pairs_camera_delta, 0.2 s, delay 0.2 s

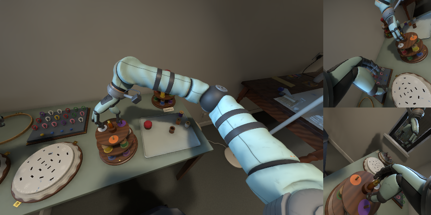R -190 57 397, -4 78 63, -91 23 -34, 39, tips 12 13 104, 20 65 105, 5 65 105. L -410 54 244, -8 70 71, -27 67 -69, 39, tips 12 -13 104, 20 -65 105, 5 -65 105. Base. Head -20 31. Camera 519, 9 -70 -71

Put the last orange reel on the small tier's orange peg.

R: position x=+19 y=-52 z=-17 rotation rx=+0.7 ry=+1.2 rz=+1.5 grip=+1 thumb thumb_x=+0 thumb_y=+0 thumb_z=+0 index index_x=+0 index_y=-1 index_z=+0 middle middle_x=+0 middle_y=+0 middle_z=+0 | L: position x=+0 y=+0 z=+0 grip=+1 thumb thumb_x=+0 thumb_y=+0 thumb_z=+0 index index_x=+0 index_y=-1 index_z=+0 middle middle_x=+0 middle_y=+0 middle_z=+0 | base forward=+0 left=+0 turn_left=+0.0
